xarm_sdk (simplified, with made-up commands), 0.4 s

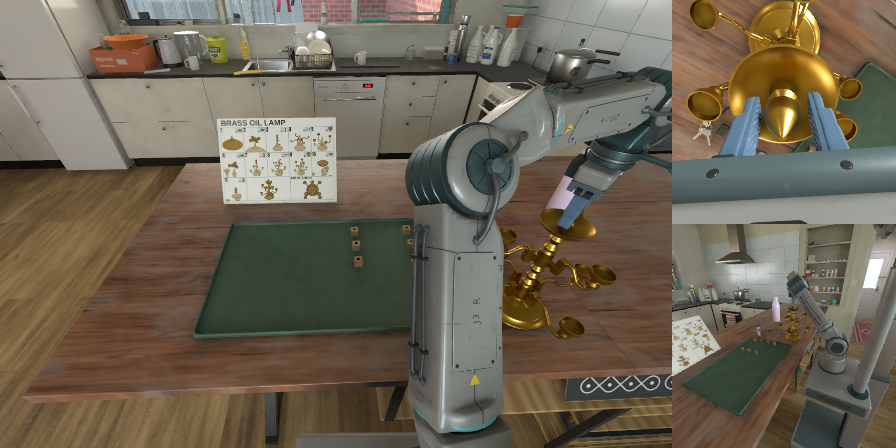R 451 -312 1183, 1 0 -100, -61 79 -1, 39. Base. Camera 8 149 1543, 76 0 -65, -1 -100 0
arm.set_servo_cartesian([450.8, -312.0, 1183.5, -179.6, 0.5, -142.1])
arm.set_gripper_position(303)
base.move(0.0, 0.0, 0.0)

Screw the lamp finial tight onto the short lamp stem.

arm.set_servo_cartesian([450.7, -312.4, 1183.9, -179.2, 0.0, -89.0])
